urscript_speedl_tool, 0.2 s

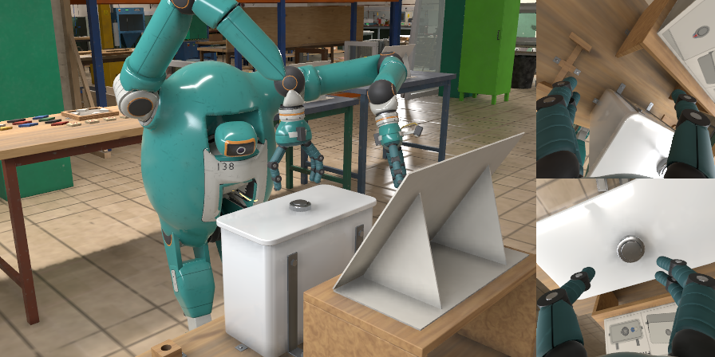R 63 393 1277, 7 100 -4, 89 -4 46, 85, tips 0 -52 146, 12 50 147, -12 50 147. L 334 427 1371, 17 91 -39, -25 -35 -91, 126, tips 0 75 145, 12 -74 147, -12 -74 147. Base. Camera 774, 0 29 96, 100 2 0

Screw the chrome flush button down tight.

speedl(in_tool([-0.072, -0.124, -0.059, -0.22, -0.35, -0.44]), a=5) # right
rq_move(53) # right
set_thumb([0.000, 0.000, 0.000]) # right
set_index([0.000, 0.005, 0.001]) # right
set_middle([0.000, 0.000, 0.000]) # right
speedl(in_tool([0.000, 0.000, 0.000, 0.00, 0.00, 0.00]), a=5) # left
rq_move(0) # left
set_thumb([0.000, 0.000, 0.000]) # left
set_index([0.000, 0.000, 0.000]) # left
set_middle([0.000, 0.000, 0.000]) # left
set_base([0.000, 0.000, 0.00])
